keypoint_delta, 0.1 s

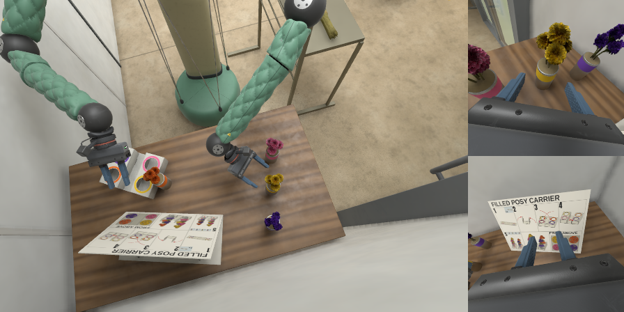R -416 738 163, 15 57 -80, -98 0 -19, 39. L 32 941 229, 72 55 -42, -51 0 -86, 80. Base. Camera 1059, -7 95 31, 100 7 0

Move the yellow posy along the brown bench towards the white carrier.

R500500500500501500500500500 L526519483499501500499501500
